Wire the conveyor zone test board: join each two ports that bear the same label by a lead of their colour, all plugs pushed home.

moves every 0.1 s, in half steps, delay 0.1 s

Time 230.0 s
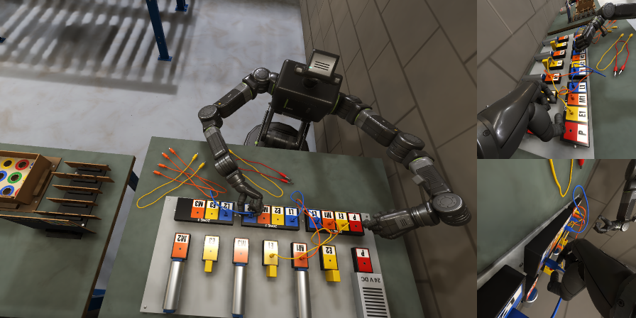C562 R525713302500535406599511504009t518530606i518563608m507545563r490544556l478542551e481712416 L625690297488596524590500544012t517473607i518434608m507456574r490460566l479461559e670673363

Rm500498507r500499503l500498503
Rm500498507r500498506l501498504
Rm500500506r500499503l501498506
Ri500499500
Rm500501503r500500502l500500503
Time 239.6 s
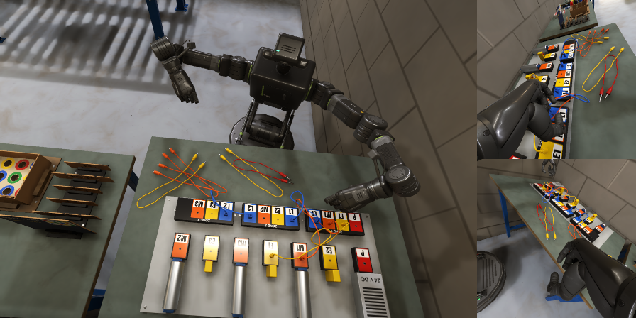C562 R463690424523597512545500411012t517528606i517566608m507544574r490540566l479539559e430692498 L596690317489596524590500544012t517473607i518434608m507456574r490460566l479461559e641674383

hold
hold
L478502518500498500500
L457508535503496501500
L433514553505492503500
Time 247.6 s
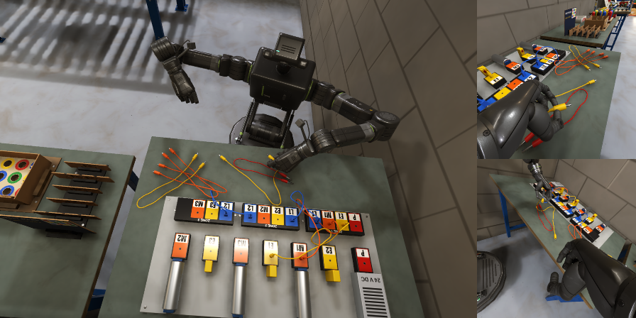C562 R463690424523597512545500411012t517528606i517566608m507544574r490540566l479539559e430692498 L550708361463586535569500572001t517465606i519443609m507455563r490457556l478458551e659676390

L610500488500510500500e563534538
L611504487499510498500
L610504488499508498500
L608500488500508500500
L608500488500508500500
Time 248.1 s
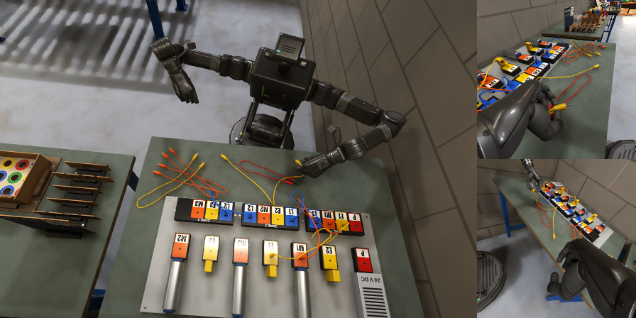C562 R463690424523597512545500411012t517528606i517566608m507544574r490540566l479539559e430692498 L579709358466586537574501567001t517465606i519443609m507455563r490457556l478458551e675686400

L610500488500508500500
L608502488501508497500e529516533
L606500489501508497500e521512527
L592500491500508500500e518510522
L572502494500506500500e510510511
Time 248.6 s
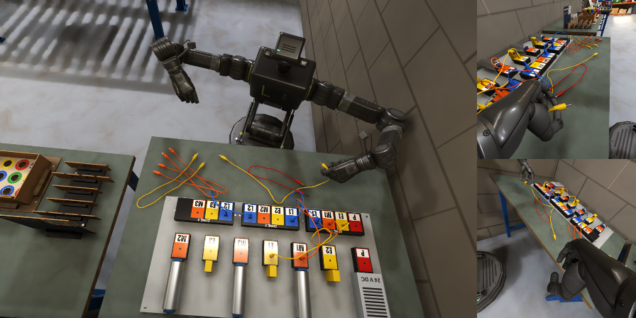C562 R464689424523597512545500411012t517528606i517566608m507544574r490540566l479539559e430692498 L607709355468586540578500562001t517465606i519443609m507455563r490457556l478458551e684692410

L539500496e504502505
L513498500
L501496502
hold
hold
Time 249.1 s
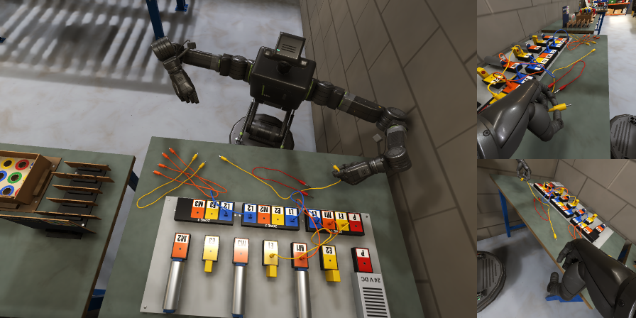C562 R464690424523597512545500411012t517528606i517566608m507544574r490540566l479539559e430692498 L616710353469586541580500560001t517465606i519443609m507455563r490457556l478458551e686693412

hold
L499498503
L497498503
hold
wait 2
L498466488487502492500
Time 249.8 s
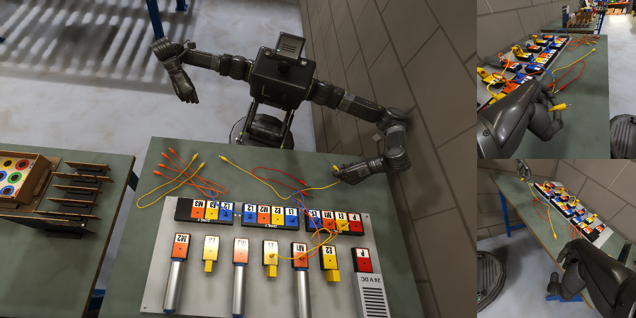C562 R464690424523597512545500411012t517528606i517566608m507544574r490540566l479539559e430692498 L616710354469586541580500560001t517465606i519443609m507455563r490457556l478458551e686693412

L493436473475504481500
L488426458467504477500
L485436446467504477500e459450463
L486450437467504477500
L485460429465504478500
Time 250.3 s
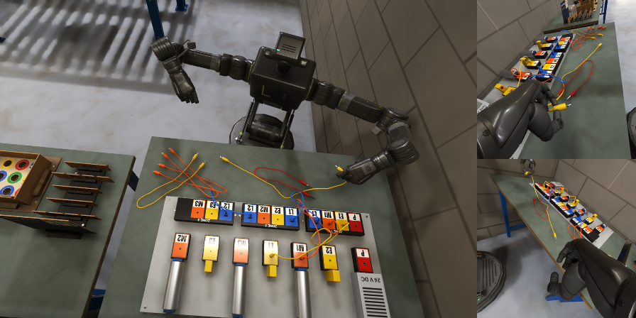C562 R463690424523597512545500411012t517528606i517566608m507544574r490540566l479539559e430692498 L614698345483596523582500558001t517465606i519443609m507455563r490457556l478458551e679686405

L484474425465504478500
L483484421466504479500
L483492421466504479500
L483496421466504479500e458478474
L483498421465504478500e459480478
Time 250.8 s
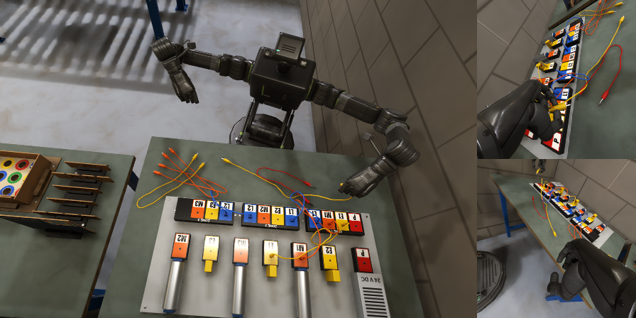C562 R463690424523597512545500411012t517528606i517566608m507544574r490540566l479539559e430692498 L611692324503600494584501554001t517465606i519443609m507455563r490457556l478458551e668678396

L483498421464504480500e461488477
L483498421464504480500e461494477
L483500421464504480500e458494474
L483498421464504480500
L484500423465504482500
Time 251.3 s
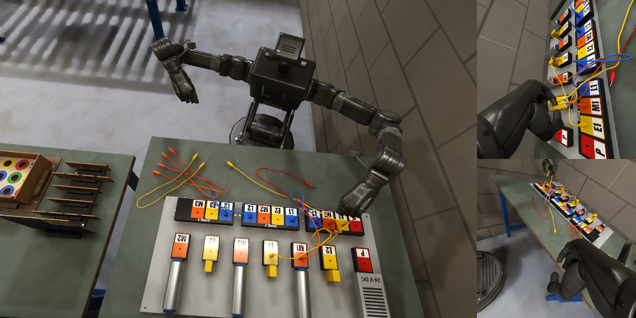C562 R463690424523597512545500411012t517528606i517566608m507544574r490540566l479539559e430692498 L607691301520591464586501551001t517465606i519443609m507455563r490457556l478458551e657674390

L483498421465504482500
L483500421465504482500
L483504421465504482500
L484510423463504483500e457512478
L485522427463504483500
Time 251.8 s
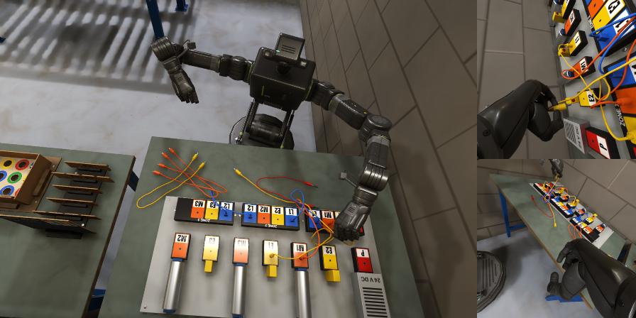C562 R463690424523597512545500411012t517528606i517566608m507544574r490540566l479539559e430692498 L603691279532572439588501547001t517465606i519443609m507455563r490457556l478458551e646676384

L487534435465504484500
L492546456473502488500
L497548478483502493500
L502534493t504476483i506524481
L504518501
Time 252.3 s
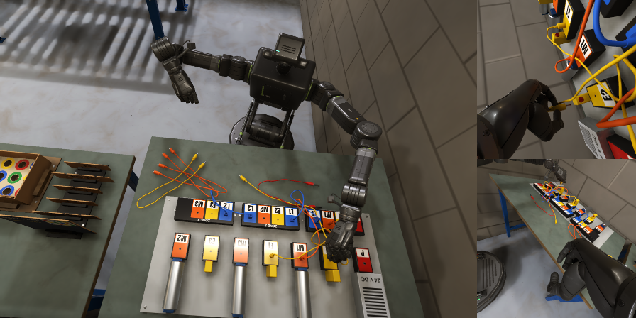C562 R463690424523597512545501411012t517528606i517566608m507544574r490540566l479539559e430692498 L599699264538550422589501545001t517465606i519443609m507455563r490457556l478458551e640682380

L501506504
hold
hold
hold
L501518504
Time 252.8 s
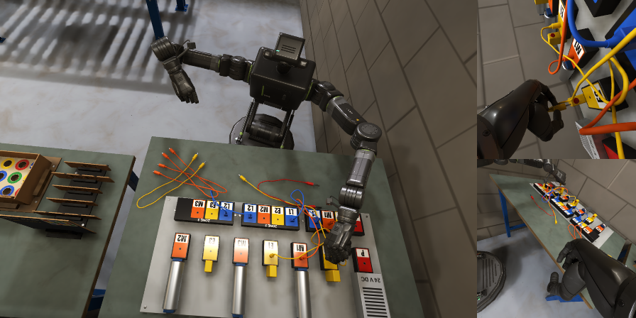C562 R463690424523597512545500411012t517528606i517566608m507544574r490540566l479539559e430692498 L600702264538549422590501544001t517465606i518443609m507455563r490457556l478458551e641683380

L499536504499500503500
L501542504
L501532504499500503500
L501518504
L501510504501500502500
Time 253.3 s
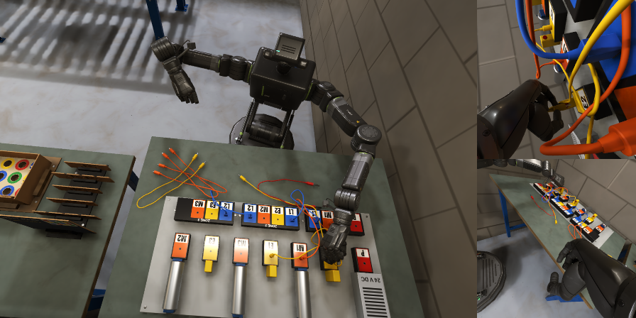C562 R463690424523597512545500411012t517528606i517566608m507544574r490540566l479539559e430692498 L599710265537549421590503544001t517465606i518443609m507455563r490457556l478458551e643686380

hold
hold
L501498502
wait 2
L501498502499500503500
L503500503500500506500
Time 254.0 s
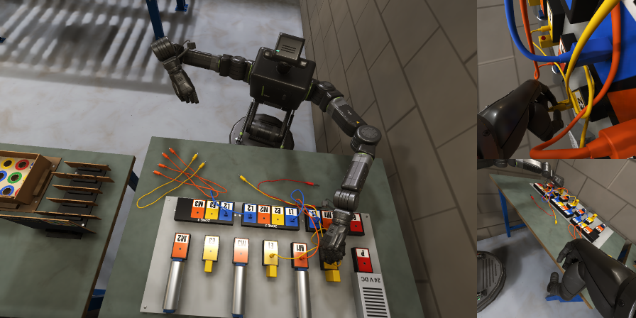C562 R463690424523597512545500411012t517528606i517566608m507544574r490540566l479539559e430692498 L599711265537550421590504544001t517465606i518443609m507455563r490457556l478458551e643687380

L503502503500500506500
L503504501499500504500
L503508501
L503510501
L501510502
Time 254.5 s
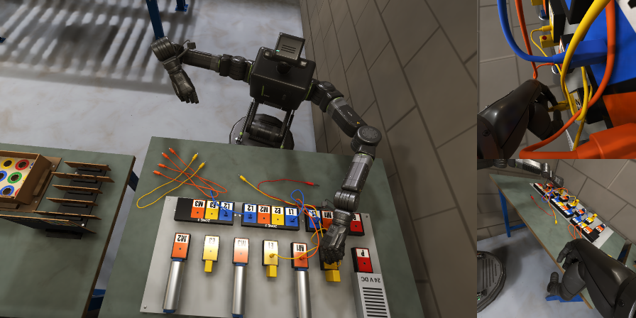C562 R463690424523597512545500411012t517528606i517566608m507544574r490540566l479539559e430692498 L599713265535551421589507544001t517465606i518443609m507455563r490457556l478458551e644688380

L501508502
L501504504
hold
hold
L501510502e496498499
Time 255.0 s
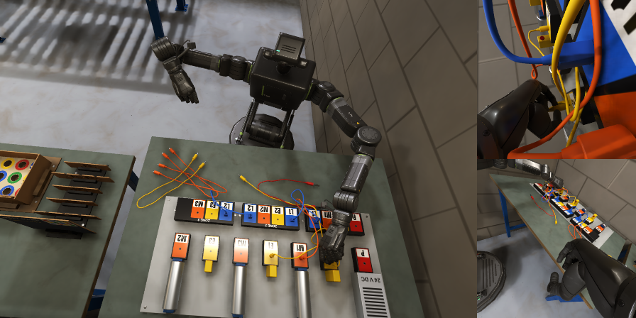C562 R463690424523597512545500411012t517528606i517566608m507544574r490540566l479539559e430692498 L600715265535551421589507544001t517465606i518443609m507455563r490457556l478458551e644689380

L503520501
L503528503
L503532501
L503528501
hold
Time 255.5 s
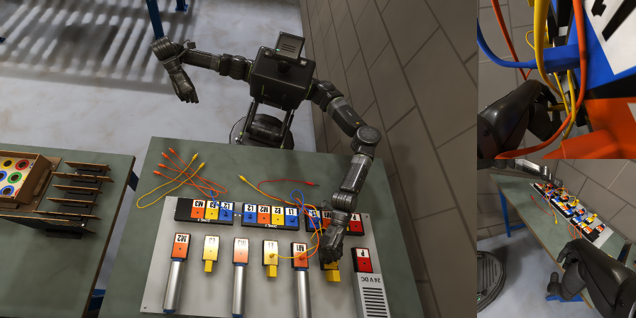C562 R463690425523597512545500411012t517528606i517566608m507544574r490540566l479539559e430692498 L599717265534550421589508544000t515464606i518443609m507455563r490457556l478458551e644690380

hold
hold
hold
hold
hold
L504518501
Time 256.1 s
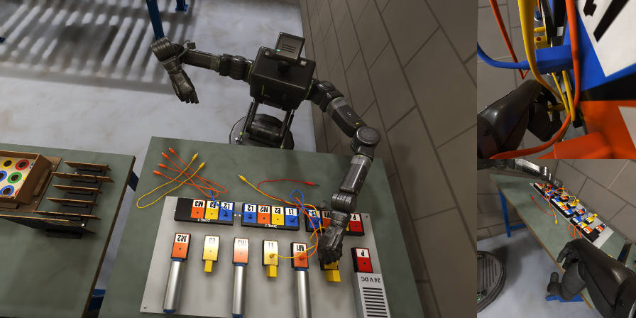C562 R463690424523597512545500411012t517528606i517566608m507544574r490540566l479539559e430692498 L599718265534551421589508544000t515464606i518443609m507455563r490457556l478458551e644690379

hold
L504520501
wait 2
L503508501t505479487i505522485r500499500
L501498502t505484490i504518488
L501492502500500500500t504487493i503515491
L501490504t503489494i503513493
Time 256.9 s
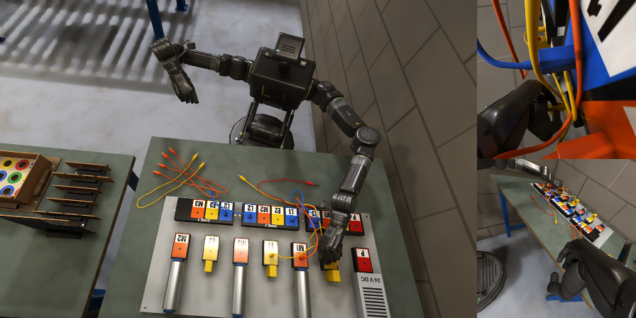C562 R463690424523597512545501411012t517528606i517566608m507544574r490540566l479539559e430692498 L599718265535551421589507544001t516465606i518443609m507455563r490457556l478458551e644690379

L501490504t502490495i502512494
Lt502491495i502511494
Lt502491496i502510495
Lt501491496i502509495
Lt501492496
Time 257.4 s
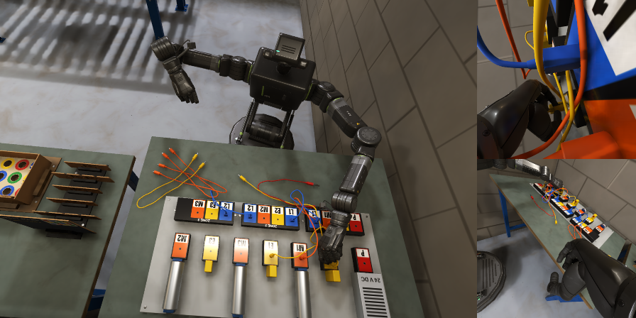C562 R463689424523597512545500411012t517528606i517566608m507544574r490540566l479539559e430692498 L599717265535551421589507544001t517466607i518444609m507455563r490457556l478458551e645690380

Li502508495
L501494504
Lt500496498i500504498
L501498504t499500500i499500500
Lt499501500i499499500
Lt500502500i500499500
Lt500502500i500498499
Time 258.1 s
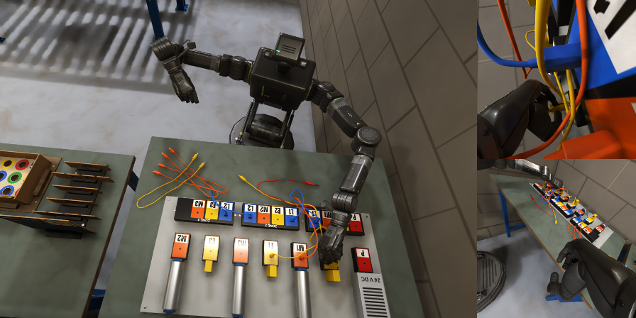C562 R463689424523597512545500411012t517528606i517566608m507544574r490540566l479539559e430692498 L599717265534551421589508544003t518467608i518442610m507455563r490457556l478458551e645690380

Lt500503500i500498499
L500496500i500496499
L502478499t500500499i500496499m500501503r500501502l500501501
L502470499m500501506r500500504l501503503
L503480501m500500506r500501504l500501504
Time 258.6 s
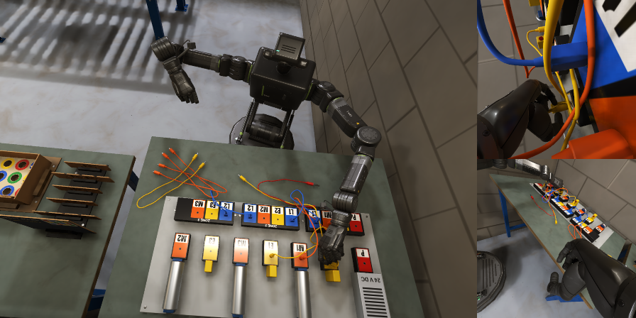C562 R463690424523597512545500411012t517528606i517566608m507544574r490540566l479539559e430692498 L599715264535551421589508544009t518470607i518438608m507456563r490457556l478458551e644689380

Lt500499500i499500500m500500506r500503504l500500505
Lm499500505r500503504l501501504
Lm499500504r500501504l501501504
Lr500499503l501501503
Lr500500502
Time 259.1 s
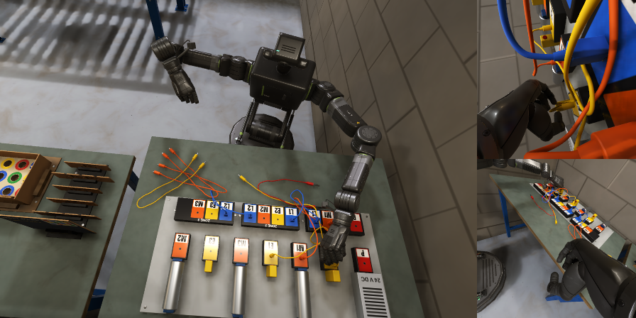C562 R463690424523597512545500411012t517528606i517566608m507544574r490540566l479539559e430692498 L600713264535551421589508544007t518469607i518437608m506456573r490460563l479461558e644688380

Lm500500501r500500502
hold
hold
L503498503
hold
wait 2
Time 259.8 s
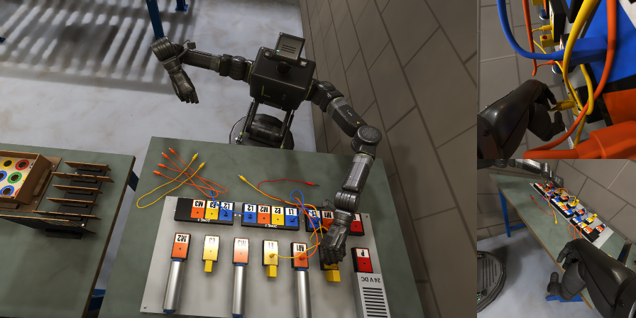C562 R463690424523597512545500411012t517528606i517566608m507544574r490540566l479539559e430692498 L600713264535551421589508544007t518469607i518436608m506457574r490460566l479461559e644688380

Lt500495500i501505500
hold
Li501506500
Li501506500
Li501506500
Lt500499499i500506499
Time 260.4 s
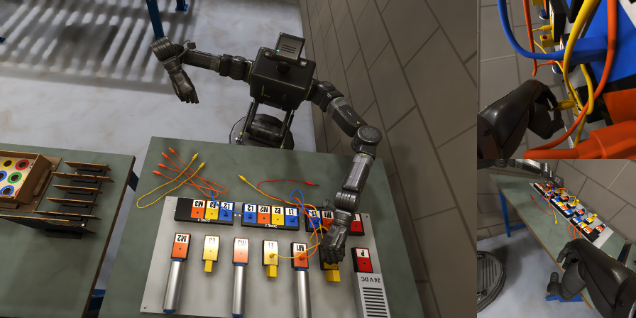C562 R463690424523597512545500411012t517528606i517566608m507544574r490540566l479539559e430692498 L600713264535551421589508544000t518464607i519444609m506456574r490460566l479461559e644688380

Lt500498499
Lt500497500i500500499
Lt500496500
Lt500496498i501505497
Lm500500498r500500498l500500498
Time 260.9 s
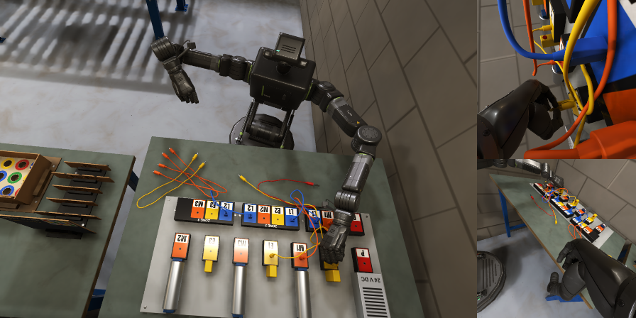C562 R463690424523597512545500411012t517528606i517566608m507544574r490540566l479539559e430692498 L600713264535551421589508544000t518462607i519445608m506456574r490460566l479461559e644688380

Lm500500497r500500497
Li501506497m500500497r500500497l500500498
L501500502t500496497i501506497m500500497r500500497l501499498
L501506502t500495497i501507497m500500497r500499498l501499498
L503518503t501494497i502507496r500499498
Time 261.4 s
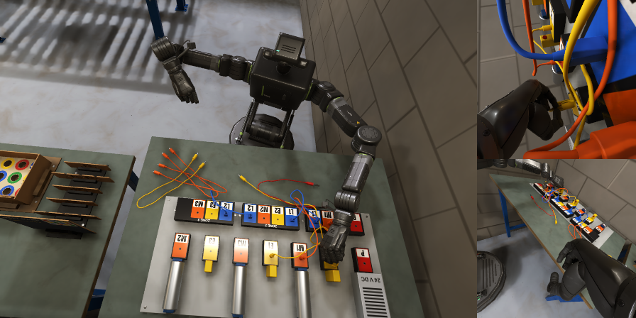C562 R463690424523597512545500411012t517528606i517566608m507544574r490540566l479539559e430692498 L600713264535551421589508544000t518463606i519448608m506456570r490460562l479460556e644688380

L503528503t501493497m500500498r500499498l500500498
L503538501t501492496i501508495
L504540501t503492496i500510494
L504538501t504492496i500511493
Lt505491496
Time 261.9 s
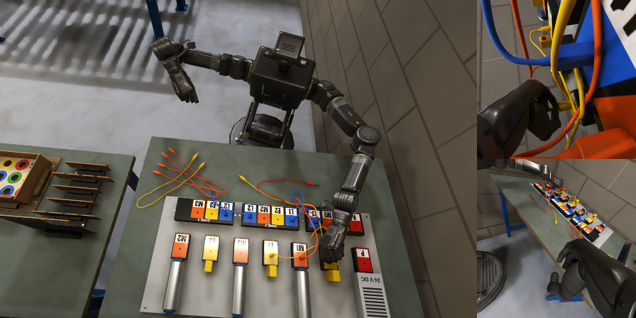C562 R463690425523597512545500411012t517528606i517566608m507544574r490540566l479539559e430692498 L599714265534550420589509544000t513462605i519447608m506456567r490459560l479460554e644690380

hold
Lt505490495i502512493
Li502513492
Lt505489494i502513492
L506532500t506488494
L505516503501500497500i503514491m500500499r500500499l500499499
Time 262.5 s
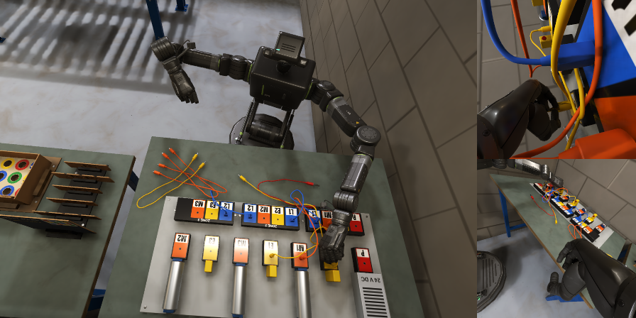C562 R463690424523597512545500411012t517528606i517566608m507544574r490540566l479539559e430692498 L599714264534550420589510544000t513462605i519447608m506456567r490459560l479460554e644690379

L503500503500500500500t506487493i503515491m500499498r500499498e505494503
L503494503t506489494i503513492m500500497r500499498l500499498e503490501
L501490504t505491495i502511493m500500497r500499498
L502490506t505492496i502510494m500499498r500499498l500499498
Li502509495
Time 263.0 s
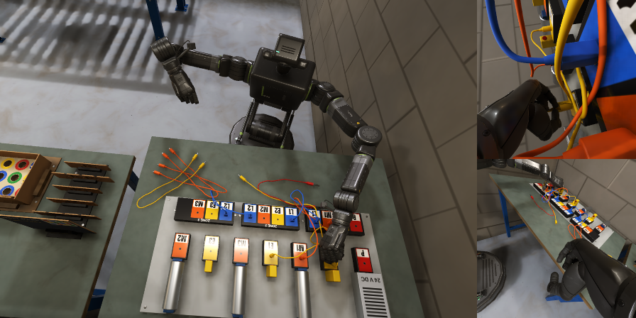C562 R463690424523597512545501411012t517528606i517566608m507544574r490540566l479539559e430692498 L599714264534550420589510544000t514462606i519447608m506456564r490458558l478459552e645689380

Lt503493497m500499499
L501494504i502508495
Lt503494497i502507496r499500499
Li501508495
hold
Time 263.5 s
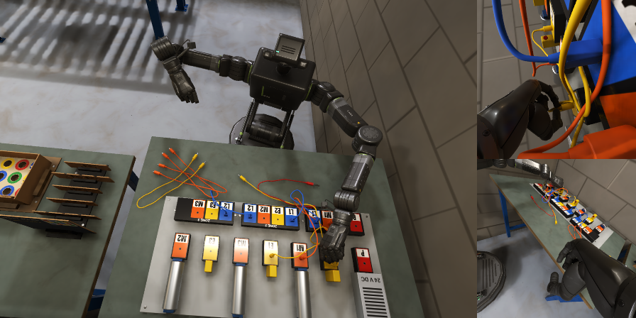C562 R463689424523597512545500411012t517528606i517566608m507544574r490540566l479539559e430692498 L599713264534550420589510544000t517463607i522447610m506455563r490457556l478458551e645688380

Lt501495497i498507495m500501501r500500501
L501498504t500500499i497501497m500501505r501502503l500500502
Lt501507500i498491498m500500506r500502505l501503505
Lt500509500i498487499m500502506r500502508l501503507
Lt500509501i498488500m500500503
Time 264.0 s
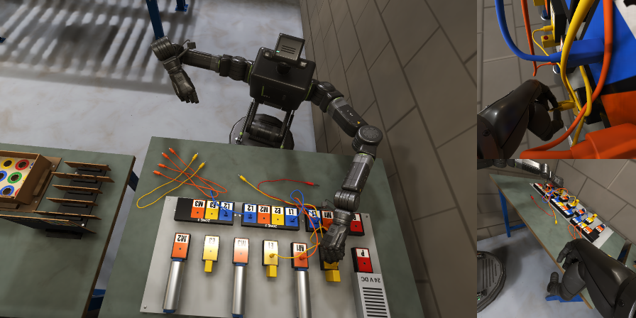C562 R463689424523597512545500411012t517528606i517566608m507544574r490540566l479539559e430692498 L600712265534550420589510544002t517466606i519443607m506455568r490459560l478460555e645688380

Lt500504500m500500505r500500504l500500504
Lm500500504r500500502
hold
Li500501500
hold
L497494511
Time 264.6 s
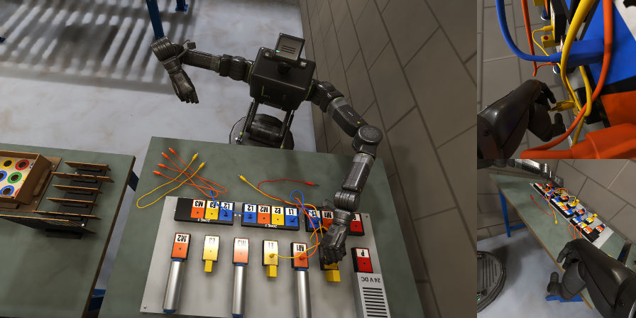C562 R463690424523597512545500411012t517528606i517566608m507544574r490540566l479539559e430692498 L600713265534550420589510544012t517472606i517434608m506457574r490460566l478461560e645688380

L492486528
L483466545
L473442559503498501500
L465426560512496505500
L458426553525494511500
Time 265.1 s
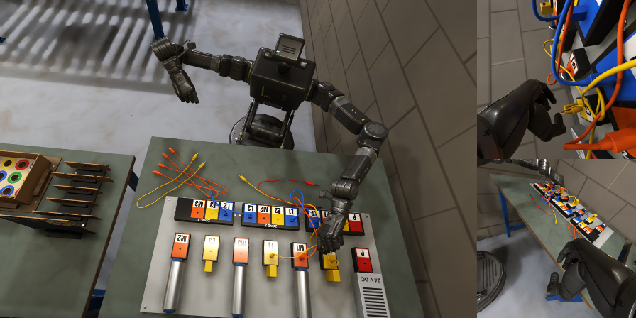C562 R464689424523597512545500411012t517528606i517566608m507544574r490540566l479539559e430692498 L595704274534551421589510544012t517472606i517434608m506457574r490460566l478461560e649685382

L450442552532494515500e464452499
L439462558535494516500e461460498
L436482563535494516500e461470498
L433492566535494518500e463480495
L435496565535494518500e465484497
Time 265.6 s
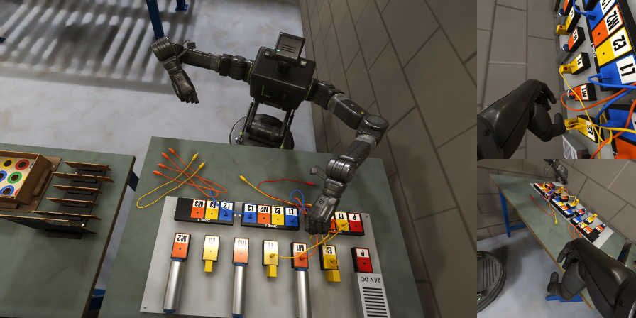C562 R463690424523597512545500411012t517528606i517566608m507544574r490540566l479539559e430692498 L580695289529575441585508552012t517472606i517434608m506457574r490460566l478461560e643674383

L433498566533492519500e465486497
L434496568534492521500e468488498
L436500567534492521500e465490495
L435498565532492521500
L433496566532492521500
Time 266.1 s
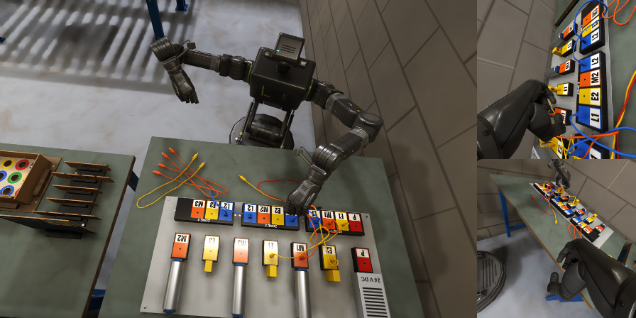C562 R463690424523597512545500411012t517528606i517566608m507544574r490540566l479539559e430692498 L562696307518593468580505559012t517472606i517434608m506457574r490460566l478461560e635671382

L435498565532492521500
L435500565533492523500
L437504565531492524500e480504496
L436506567531492524500e482506495
L437514565529492524500e487512494
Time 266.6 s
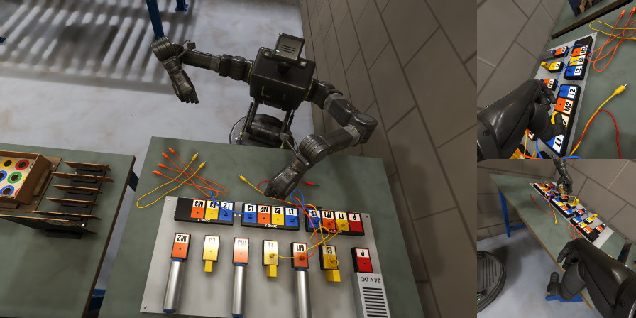C562 R463690424523597512545500411012t517528606i517566608m507544574r490540566l479539559e430692498 L544696325499600496575503566012t517472606i517434608m506457574r490460566l478461560e628670381

L437524565529492524500e489518491
L443540558529492524500e494526489
L448554553530492526500
L458566545530490526500
L466574538528490527500
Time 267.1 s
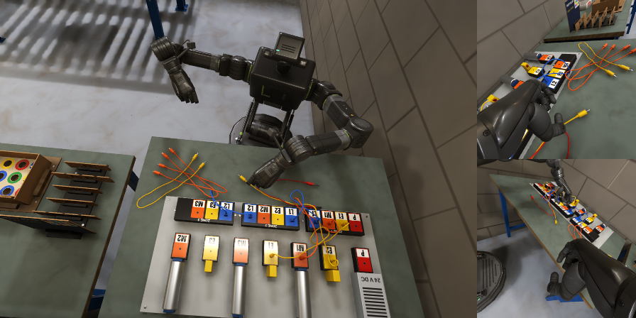C562 R463690424523597512545500411012t517528606i517566608m507544574r490540566l479539559e430692498 L527706341477595521569501572012t517472606i517434608m506457574r490460566l478461560e627675379

L475574527523492524500
L487568517516494518500
L496552508509496510500e509532495
L501532504e501512497
L501514502e497504499
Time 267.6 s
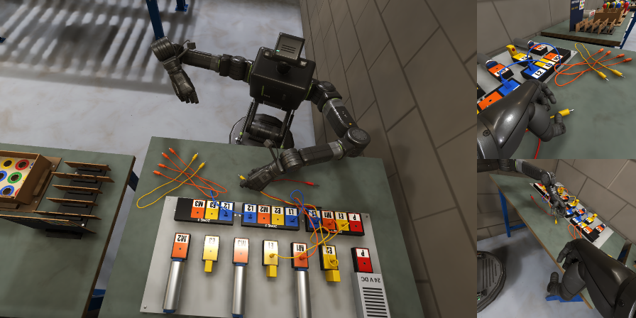C562 R463690424523597512545500411012t517528606i517566608m507544574r490540566l479539559e430692498 L522723347462586533565500576012t517472606i517434608m506457574r490460566l478461560e630688376

L503504501
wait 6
L503496501
hold
hold
hold
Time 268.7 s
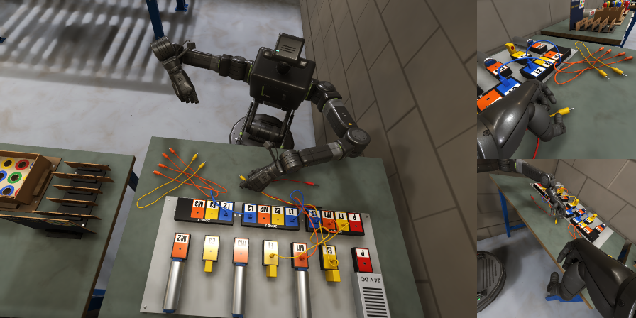C562 R463690424523597512545500411012t517528606i517566608m507544574r490540566l479539559e430692498 L522724347462586533565500576012t517472606i517434608m506457574r490460566l478461560e631688376

L497508505500502500500
L492518509
L490528509501502502500
L494530508499502503500
L499526504
L503514501
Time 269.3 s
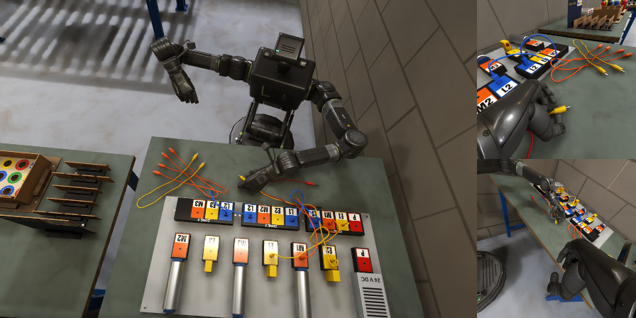C562 R463690424523597512545500411012t517528606i517566608m507544574r490540566l479539559e430692498 L520729348462586534566500575012t517472606i517434608m506457574r490460566l478461560e630691376

L503504501
hold
hold
hold
Lt500497500i500503500
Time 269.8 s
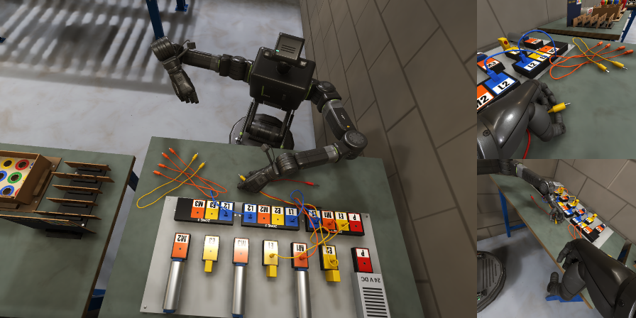C562 R463690424523597512545500411012t517528606i517566608m507544574r490540566l479539559e430692498 L520732348462586533566500575012t517472606i517434608m506457574r490460566l478461560e630692376

Lt500495500i501505500
hold
Li501505500
Li500505500
Lt500498500i500505500
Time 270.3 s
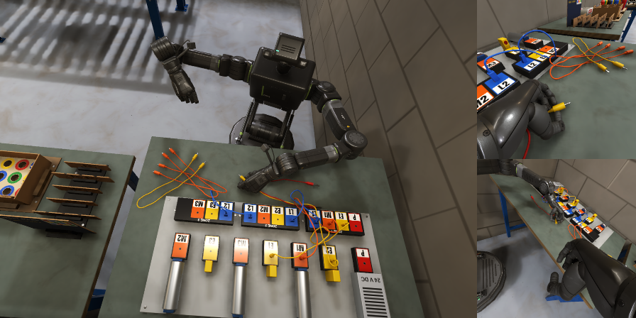C562 R463690424523597512545500411012t517528606i517566608m507544574r490540566l479539559e430692498 L520732348462586533566500575004t518467606i518439608m506457574r490460566l478461560e630692376

Lt500501500i500501500
Lt501491495i502510494m500500499r500500499l501500499
Lt502481489i504518488m500500497r500500497l501500497
Lt503476485i505522484
L503492501m500500497r500500497l501500497
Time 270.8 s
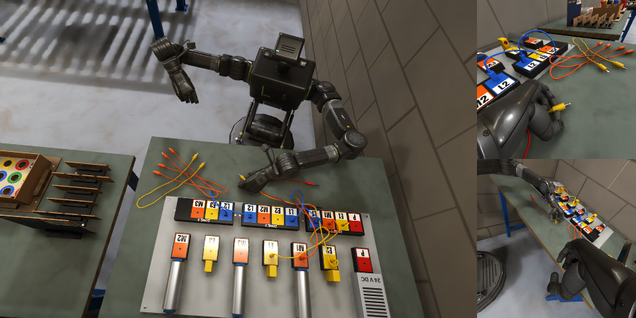C562 R463690424523597512545500411012t517528606i517566608m507544574r490540566l479539559e430692498 L520732348462586533566500575001t517466605i519443607m506457572r490460565l479461559e630692376

L506462498t503477485m500500497r500500497l501500498
L508432493m500500497l501500498
L513426487i505522484m500500497r500500497l500500498
L514444485e497478503
L511470488m500500497r500499497l500500498
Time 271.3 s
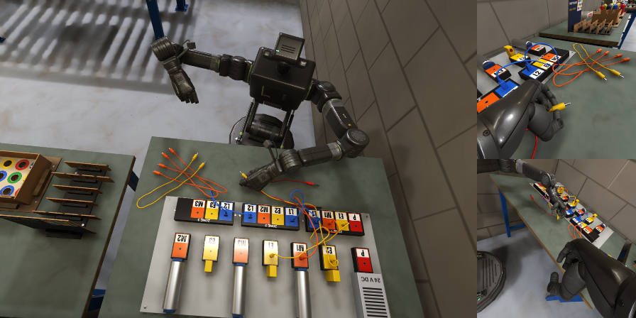C562 R463690424523597512545500411012t517528606i517566608m507544574r490540566l479539559e430692498 L521721347462586533566501575000t518465606i519443608m506457568r490460560l479461555e630689376

L505488496
hold
Lm500499498r500499498l500499499
hold
L504490499497502497500
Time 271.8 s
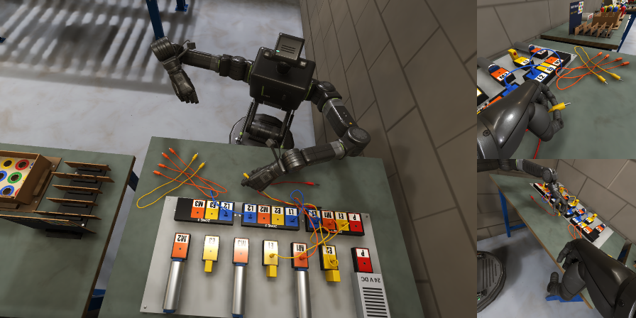C562 R463690424523597512545500411012t517528606i517566608m507544574r490540566l479539559e430692498 L522718345462586533566500575000t518464606i519443608m507456564r490459557l479460553e630687376

L505478496491504490500m500499499r499498499l500499499
L506464494484508484500
L508456493478510478500
L510450491475512474500
L511448488473512475500
